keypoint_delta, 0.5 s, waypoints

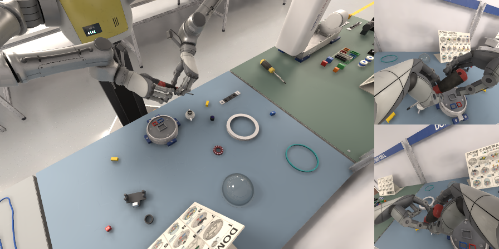R -103 498 540, 65 61 45, 57 -1 -82, 47, tips 13 19 134, 25 82 136, 7 83 135, -12 83 131. L -67 533 562, -54 74 -39, -57 1 82, 20, tips 15 -30 134, 26 -66 135, 7 -67 136, -11 -46 60. Base. Camera 705, -3 81 59, 100 4 0

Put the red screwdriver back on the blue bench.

R484485489503500497497500504t500499500i500501500m500500500r500500500 L501500500507500488491500513t501489497i498505498m499506498r500501501 B500500500
